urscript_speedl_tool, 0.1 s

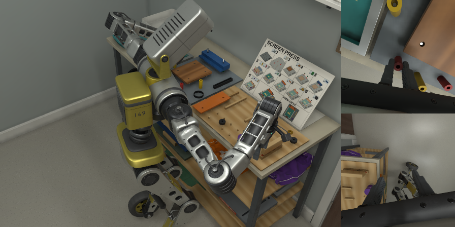R 321 996 912, 0 100 0, -59 0 -80, 60. L -27 1197 1710, 0 100 0, 75 0 -66, 18. Base. Camera 2051, 0 66 75, 100 1 0

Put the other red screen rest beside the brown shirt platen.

speedl(in_tool([0.000, 0.000, 0.000, 0.00, 0.00, 0.00]), a=5) # right
rq_move(116) # right
speedl(in_tool([-0.002, 0.001, 0.005, 0.00, 0.00, 0.00]), a=5) # left
rq_move(228) # left
set_base([0.000, 0.000, 0.00])
